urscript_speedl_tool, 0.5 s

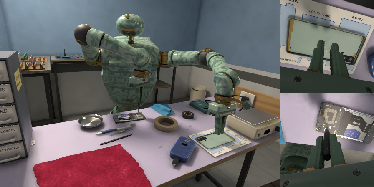R 10 324 810, -1 100 -1, -66 -1 -75, 11. L 344 366 604, 3 99 -12, -88 -3 -47, 12. Base. Camera 419, 2 34 94, 100 -5 0

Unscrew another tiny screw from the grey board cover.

speedl(in_tool([0.001, -0.003, 0.000, 0.00, 0.00, 0.00]), a=5) # right
rq_move(255) # right
speedl(in_tool([0.000, 0.000, 0.000, 0.00, 0.00, 0.00]), a=5) # left
rq_move(227) # left
set_base([0.000, 0.000, 0.000])
